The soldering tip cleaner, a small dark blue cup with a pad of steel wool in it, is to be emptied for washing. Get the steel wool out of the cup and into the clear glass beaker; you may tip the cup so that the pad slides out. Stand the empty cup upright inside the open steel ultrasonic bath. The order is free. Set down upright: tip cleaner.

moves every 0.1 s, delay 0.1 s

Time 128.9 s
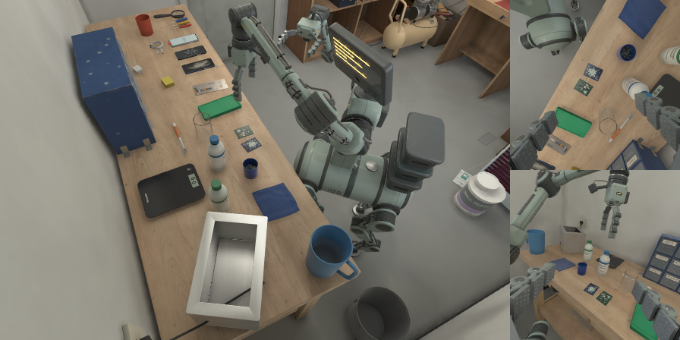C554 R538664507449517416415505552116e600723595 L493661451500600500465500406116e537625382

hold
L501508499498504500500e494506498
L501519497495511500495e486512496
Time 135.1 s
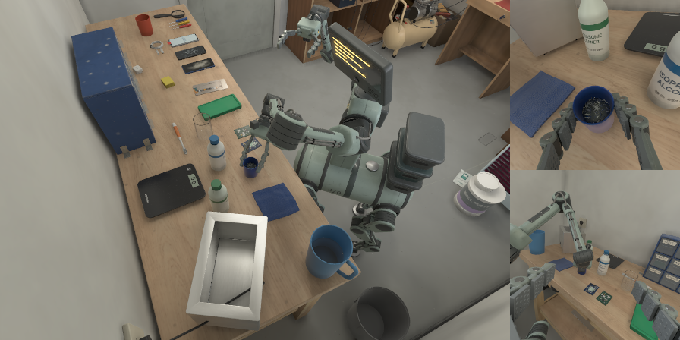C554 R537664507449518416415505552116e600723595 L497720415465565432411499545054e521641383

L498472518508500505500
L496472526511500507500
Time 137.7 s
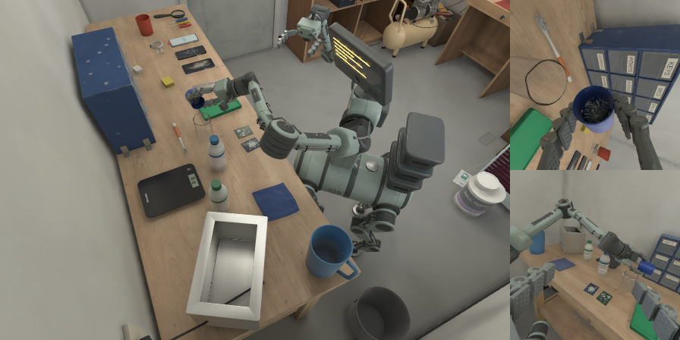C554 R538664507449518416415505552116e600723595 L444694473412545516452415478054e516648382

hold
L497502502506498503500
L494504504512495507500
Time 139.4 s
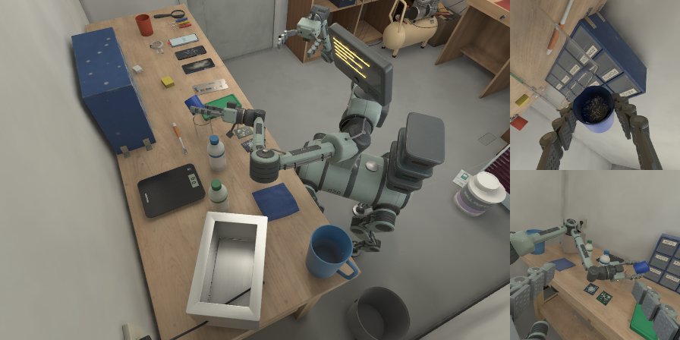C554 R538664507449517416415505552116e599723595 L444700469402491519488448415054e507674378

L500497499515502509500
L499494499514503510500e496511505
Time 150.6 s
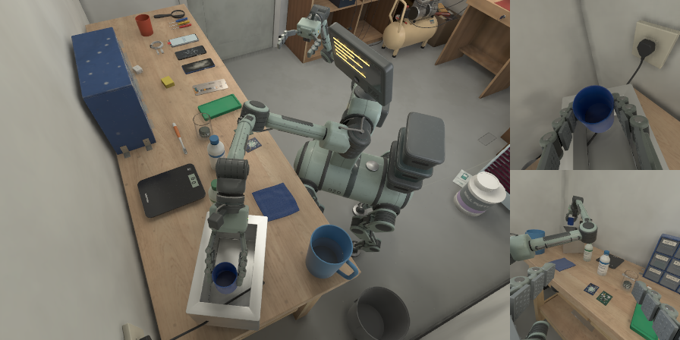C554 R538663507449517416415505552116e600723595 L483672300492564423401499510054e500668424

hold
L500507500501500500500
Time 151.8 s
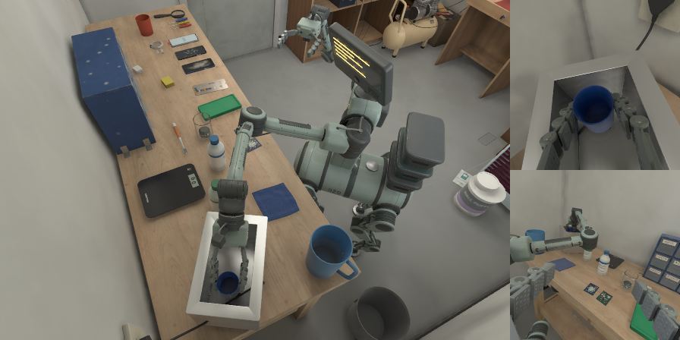C554 R538664507449518416415505552116e600723595 L482695302494570429400500509054e498677426

L500518503
L501515503
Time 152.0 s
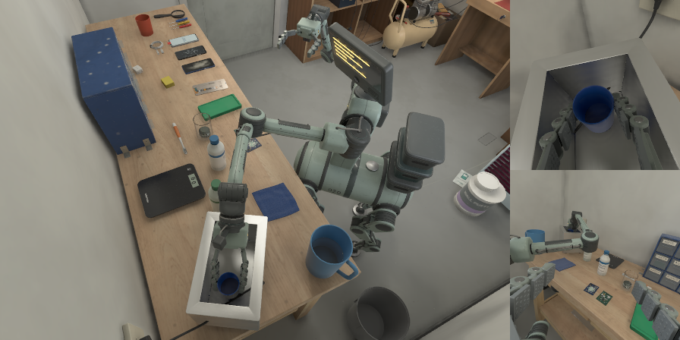C554 R538664507449518416415505552116e600723595 L482700303494570429400500509054e498679428

L500513502500501500500
L500511502
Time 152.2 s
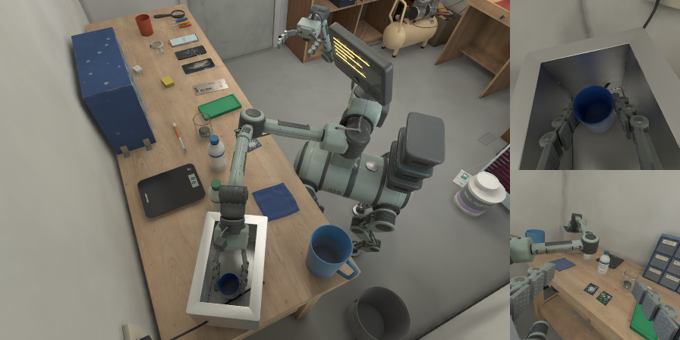C554 R538664507449518416415505552116e600723595 L483704303494570429400500509054e498681429

L501509501
L500505500
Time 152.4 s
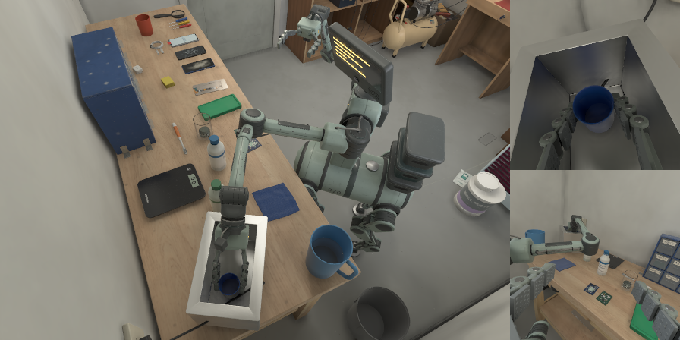C554 R538664507449517416415505552116e600723595 L482706304493570429400500509054e498682430

hold
hold
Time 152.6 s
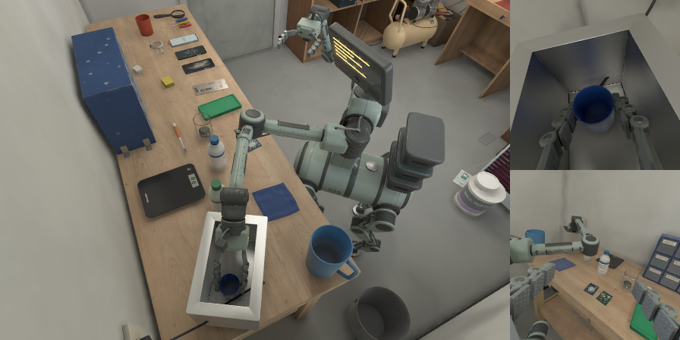C554 R538664507449517416415505552116e600723595 L482707304493570429400500510054e498683430

L500500499
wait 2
L500501500499500500500
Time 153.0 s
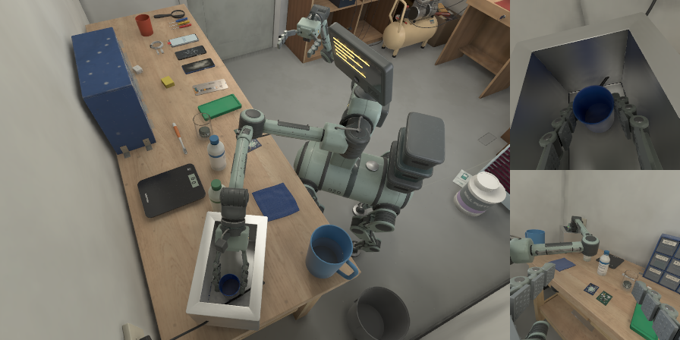C554 R538664507449517416415505552116e600723595 L482707304493570429400500509054e497683430

L500502500498500500510
L500502500499500500509
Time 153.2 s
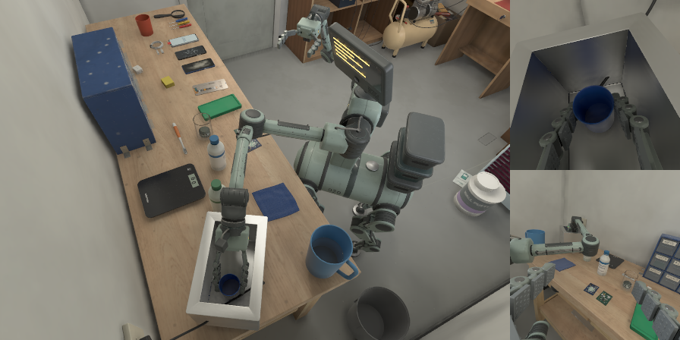C554 R538664507449517416415505552116e600723595 L482707304493569428400500510054e498683430

hold
hold
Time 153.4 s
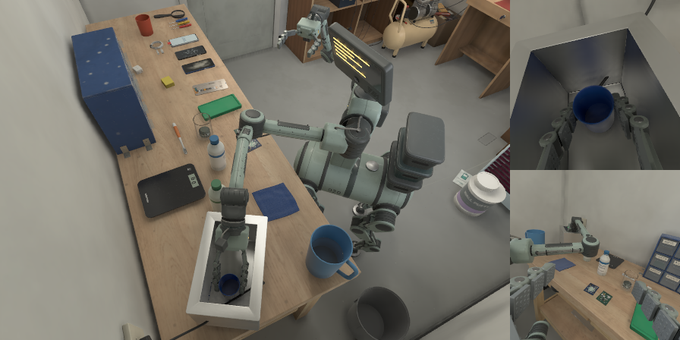C554 R538664507449517416415505552116e600723595 L482708304493569428400500510054e498684431

hold
hold
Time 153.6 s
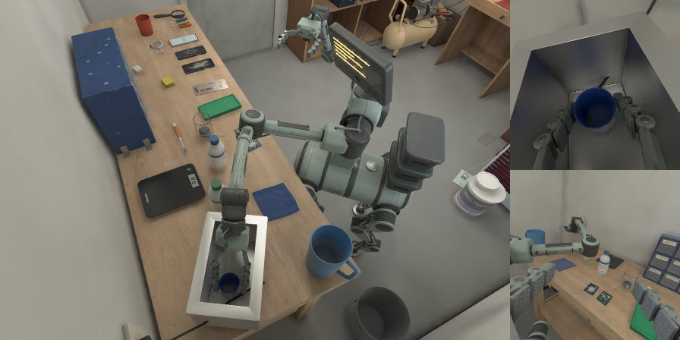C554 R538664507449517416415505552116e600723595 L482708304493569428400500509063e498684431

L500499500
L500493500
L500487500
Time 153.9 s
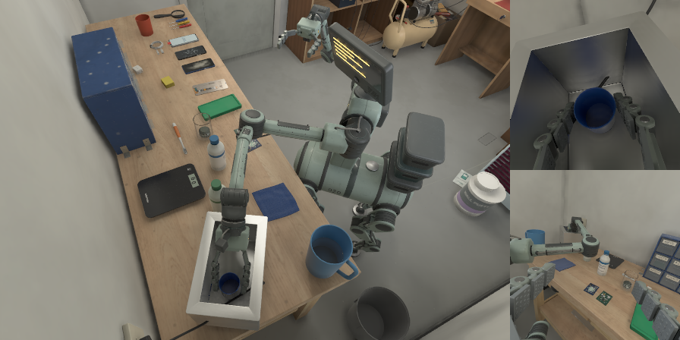C554 R538664507449517416415505552116e600723595 L482708304493569428400500509063e498684431

L500482500
L500479499
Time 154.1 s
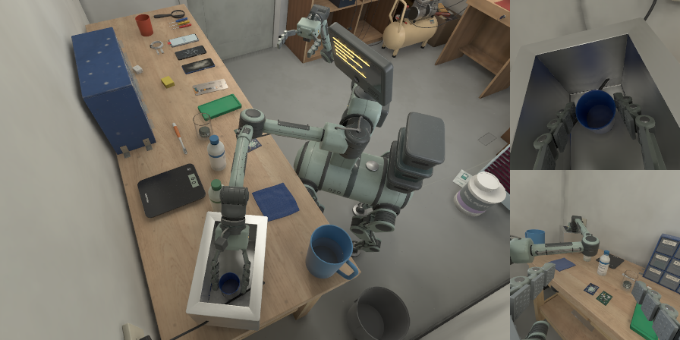C554 R538664507449517416415505552116e600723595 L482705304493569428400500509063e498682430

L500476498
L500473498
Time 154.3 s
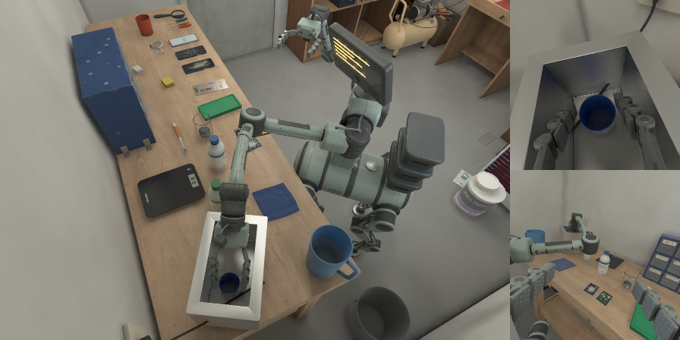C554 R538664507449517416415505552116e600723595 L482700304493569428400500509063e498680430

L500470498
L500468498500499500537
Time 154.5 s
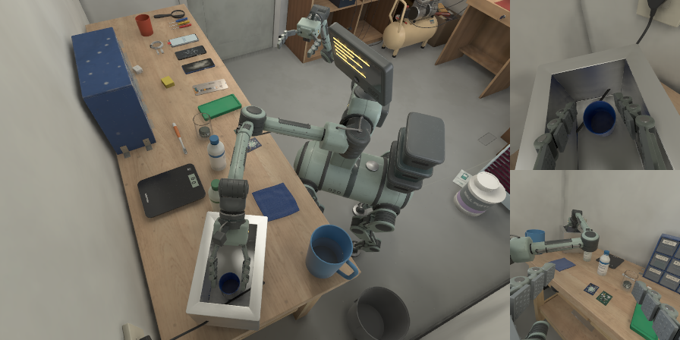C554 R538664507449517416415505552116e600723595 L482694303493569428400500509063e498677428

L500465497501499499500
L500462497
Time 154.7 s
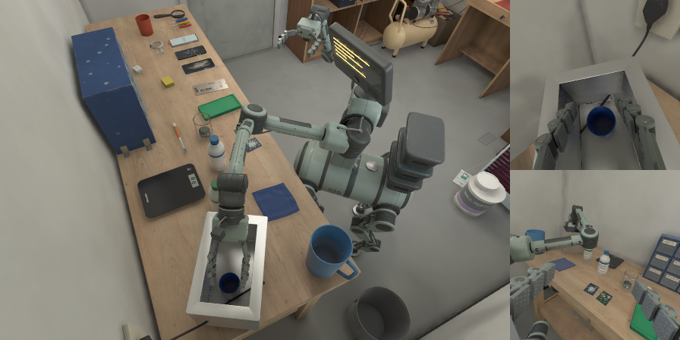C554 R538664507449517416415505552116e600723595 L482687303494569428400500509063e498673426

L500460498
L500460499
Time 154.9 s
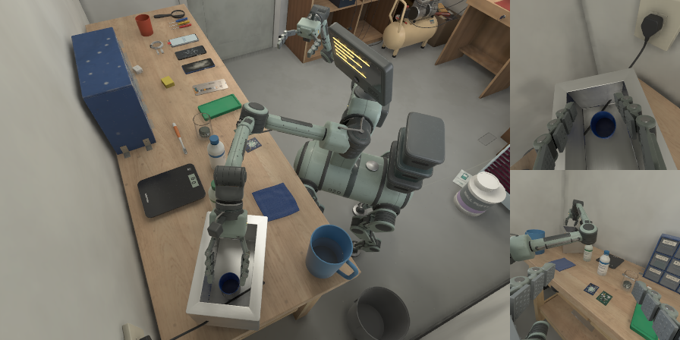C554 R538664507449517416415505552116e600723595 L482679302495570429400501509068e499669424

L500465504
L501474510
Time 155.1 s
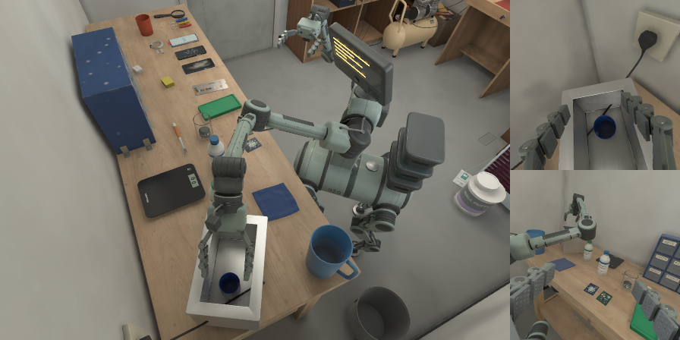C554 R538664507449517416415505552116e600723595 L482670302495570429400501509091e501664421

L501490518498501501500
L501503524497501501500
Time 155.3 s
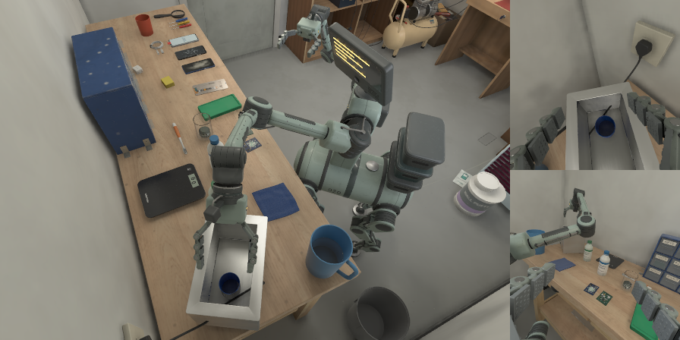C554 R538664507449517416415505552116e600723595 L483664304495570429400501509100e502661422

L501505527497500500500
L502502525498500500500
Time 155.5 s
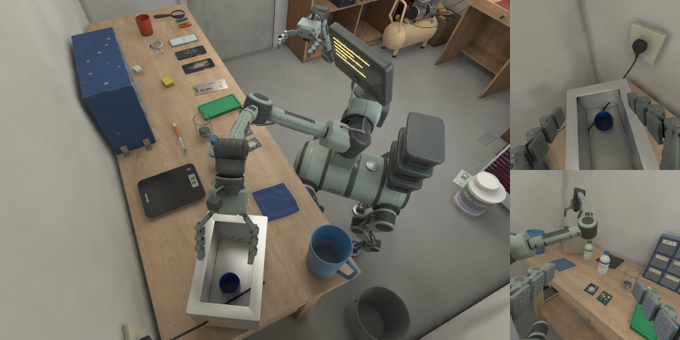C554 R538664507449517416415505552116e600723595 L483664309493568427400500510100e502663428

L502500515
L501500505
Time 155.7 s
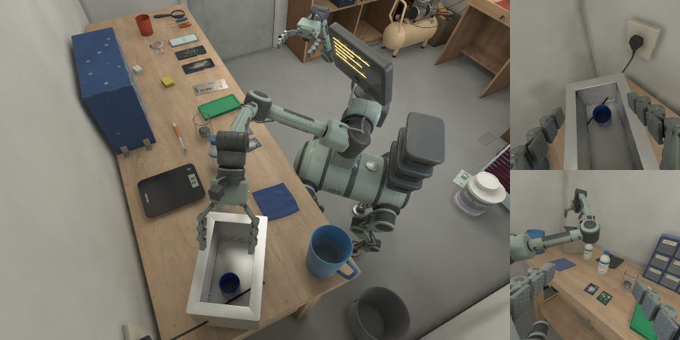C554 R537664507449518416415505552116e600723595 L483665315493567426400500510100e502665434

hold
hold
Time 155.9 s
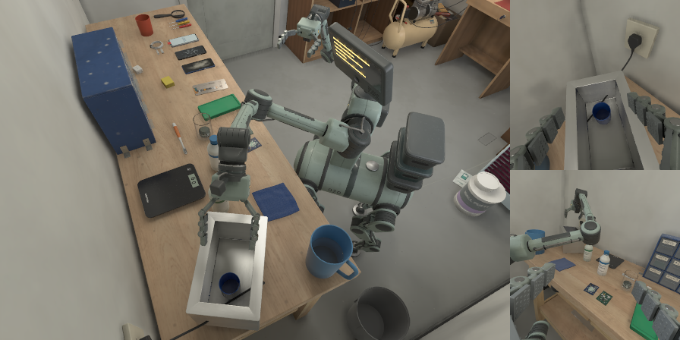C554 R538664507449518416415505552116e600723595 L484665317493567426400500510100e502666435

hold
hold
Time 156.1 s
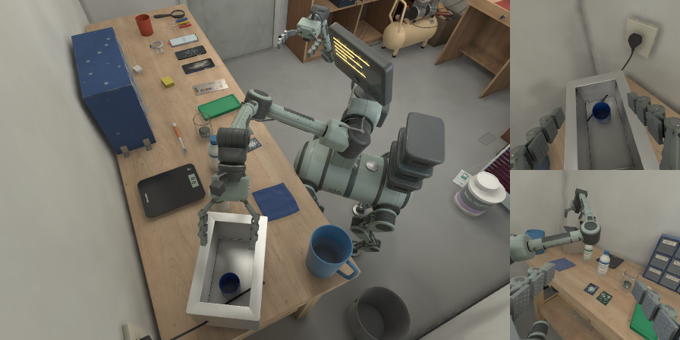C554 R538664507449517416415505552116e600723595 L484665317493567426400500510100e502666435

hold
hold
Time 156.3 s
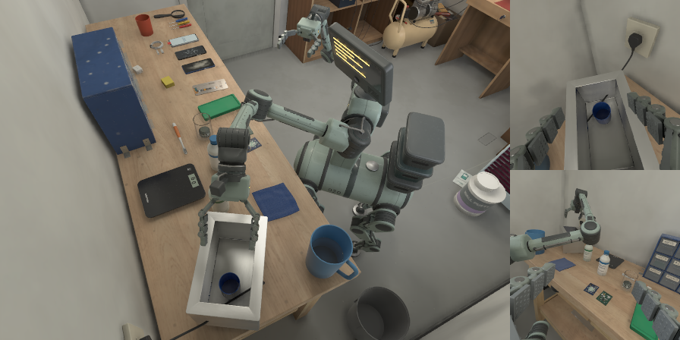C554 R538664507449517416415505552116e600723595 L484665316493567426400500510100e502666435

hold
hold
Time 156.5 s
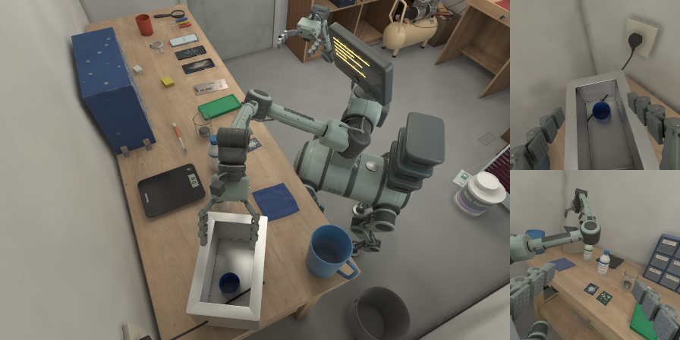C554 R538664507449517416415505552116e600723595 L484665316493567426400500510100e502666435

hold
hold
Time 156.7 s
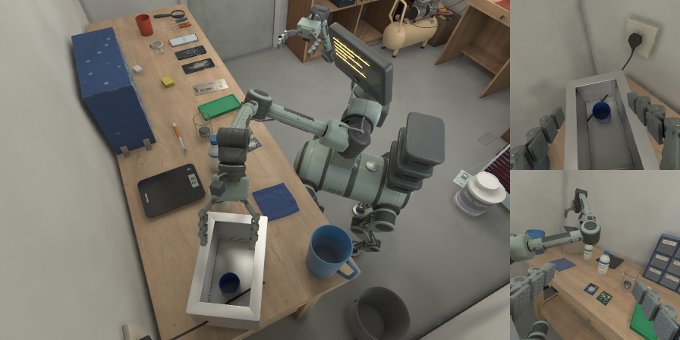C554 R538664507449517416415505552116e600723595 L484665316493567426400500510100e502666435

done
